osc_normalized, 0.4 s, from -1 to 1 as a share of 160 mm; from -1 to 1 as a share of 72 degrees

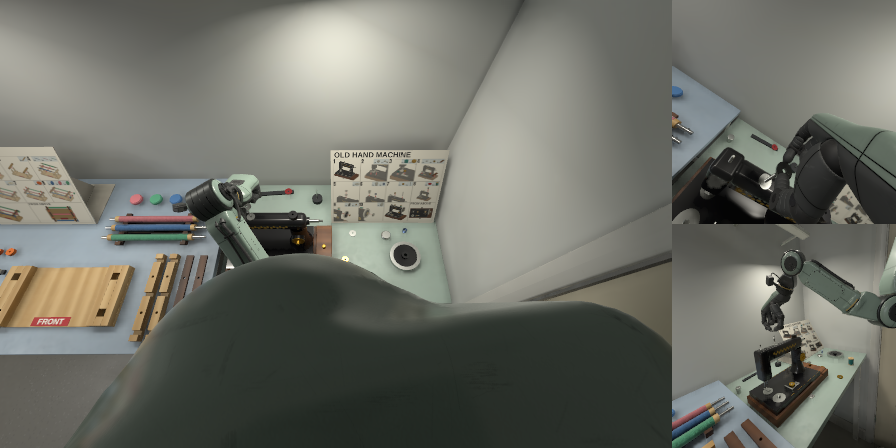R 578 75 294, 0 0 -100, 91 -42 0, 10, tips 22 35 129, 24 75 131, 8 54 76, -13 52 68. Base. Camera 90 -22 982, 43 -17 -88, -36 -93 0

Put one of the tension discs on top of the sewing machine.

[-0.006, 0.012, -0.046, -0.005, 0.001, 0.007, 1.00, 0.000, 0.000, 0.000, 0.000, 0.000, 0.000, 0.000, 0.000, 0.000, 0.000, 0.000, 0.000, 0.000, 0.000, 0.000]
